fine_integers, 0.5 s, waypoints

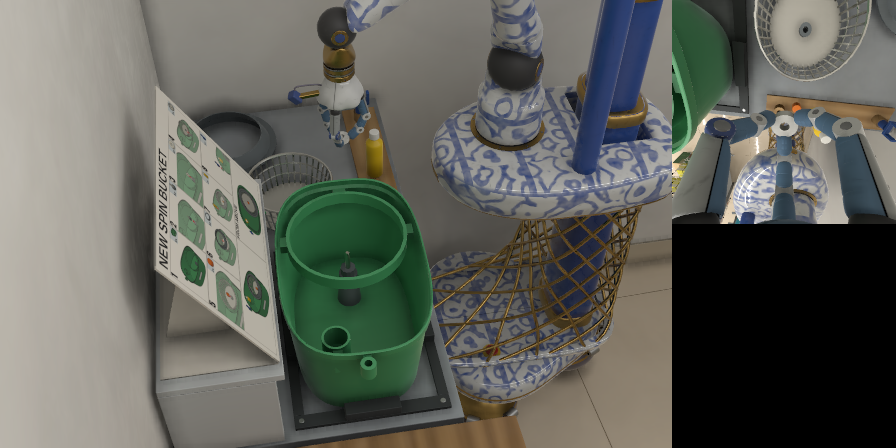R 432 71 217, 0 2 -100, -40 -92 -2, 24, tips 0 -19 146, 19 10 146, -17 10 146. Base. Camera 592 1432 1386, -7 -69 -72, -99 14 -4
43169,7095,21686,-30588,6349,-23,2393,0,-1899,14588,1857,1031,14552,-1682,1018,14573,0,0,0

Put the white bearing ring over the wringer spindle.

44468,18830,24127,-30539,6328,10,926,0,-1044,14189,857,431,14153,-682,218,14073,2,3,1
